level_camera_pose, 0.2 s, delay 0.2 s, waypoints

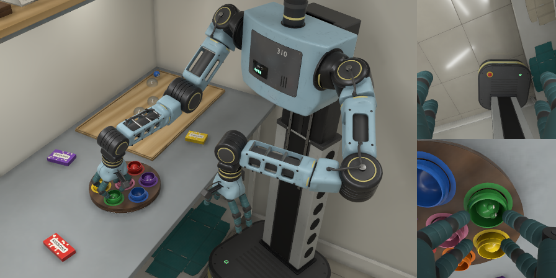R -284 990 1082, -16 97 21, -80 0 -60, 34, tips 18 -25 131, 19 25 131, -19 24 131, -19 -24 131. L 68 916 909, 0 100 0, -64 0 77, 112, tips 19 66 131, 19 -66 131, -19 -66 131, -19 66 131. Base. Camera 1051, 1 59 80, 100 -2 0
R429748520484597521420500440034t500500500i500500500m500500500r500500500 L517729477500600500436500577112t500500500i500500500m500500500r500500500 B500500500

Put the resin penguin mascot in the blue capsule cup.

R428748521499600500420500440033t500501500
